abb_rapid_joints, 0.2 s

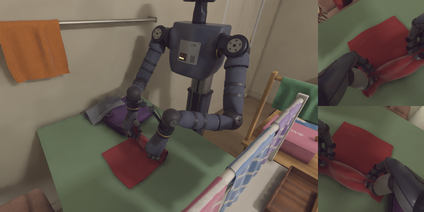R joints 24 13 -39 100 21 -92 59, 479 -33 857, -32 30 -90, 91 -16 -38, 5, tips 17 38 124, 21 58 125, 4 57 125, -13 53 122, -28 54 109. L joints 27 20 -33 94 35 -88 32, 502 102 858, -40 -18 -90, -91 15 38, 6, tips 16 -37 124, 21 -57 125, 4 -58 125, -13 -53 121, -28 -54 110. Torso joints 770. Base. Camera 918 458 1441, -66 -54 -53, -64 76 3
T_ROB_R: MoveAbsJ [24.1,12.6,-38.6,99.5,20.7,-91.6,58.5], vmax, fine, tool0;
T_ROB_R: g_MoveTo 4.6;
T_ROB_R: Set_thumb [17.0,37.8,123.8];
T_ROB_R: Set_index [21.1,57.8,124.8];
T_ROB_R: Set_middle [4.1,57.0,125.0];
T_ROB_R: Set_ring [-13.1,53.1,122.0];
T_ROB_R: Set_little [-27.8,54.3,109.4];
T_ROB_L: MoveAbsJ [27.0,19.8,-32.6,94.4,35.3,-87.7,31.6], vmax, fine, tool0;
T_ROB_L: g_MoveTo 5.8;
T_ROB_L: Set_thumb [15.7,-36.8,124.0];
T_ROB_L: Set_index [21.1,-57.4,124.9];
T_ROB_L: Set_middle [4.1,-57.8,124.7];
T_ROB_L: Set_ring [-12.7,-52.9,121.3];
T_ROB_L: Set_little [-27.9,-54.3,109.6];
Set_torso [770.0];
Set_base [0.0,0.0,0.0];

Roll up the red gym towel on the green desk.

T_ROB_R: MoveAbsJ [28.0,12.5,-38.8,93.3,25.5,-90.9,57.6], vmax, fine, tool0;
T_ROB_R: g_MoveTo 0.0;
T_ROB_R: Set_thumb [16.4,52.8,118.2];
T_ROB_R: Set_index [20.5,49.0,121.7];
T_ROB_R: Set_middle [4.1,53.6,123.7];
T_ROB_R: Set_ring [-12.9,52.3,121.7];
T_ROB_R: Set_little [-27.7,54.3,109.4];
T_ROB_L: MoveAbsJ [31.3,17.2,-33.4,86.7,36.5,-89.4,30.1], vmax, fine, tool0;
T_ROB_L: g_MoveTo 0.0;
T_ROB_L: Set_thumb [16.6,-52.6,118.2];
T_ROB_L: Set_index [20.5,-48.7,121.8];
T_ROB_L: Set_middle [4.7,-53.3,123.6];
T_ROB_L: Set_ring [-12.7,-52.4,121.1];
T_ROB_L: Set_little [-27.8,-54.3,109.6];
Set_base [-0.1,0.0,0.0];
